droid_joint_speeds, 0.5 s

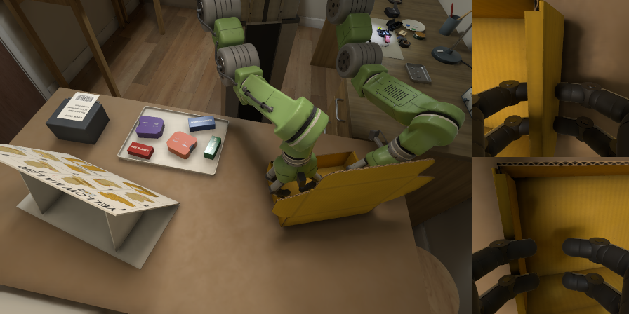R joints -8 4 51 57 136 142 50, 544 -82 73, 1 19 -98, 5 98 19, 21, tips 18 -19 130, 18 19 130, -18 19 130, -18 -19 130. L joints -2 7 40 60 142 136 43, 550 127 29, -1 -22 -98, 3 97 -22, 7, tips 19 10 129, 18 -12 129, -18 -12 130, -18 10 129. Torso joints 707. Base. Camera 802 -322 642, -54 17 -82, 21 98 6

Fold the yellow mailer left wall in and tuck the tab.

[0.00, 0.00, 0.00, 0.00, 0.00, 0.00, 0.00, 0.79, 0.000, 0.000, 0.000, 0.000, 0.000, 0.000, 0.000, 0.000, 0.000, 0.000, 0.000, 0.000, -0.19, 0.01, 0.05, -0.08, -0.42, 0.02, 0.06, 0.92, 0.000, 0.004, -0.002, 0.000, -0.018, 0.010, 0.000, -0.017, 0.009, 0.000, 0.017, 0.004, 0.000, 0.000, 0.000, 0.000]
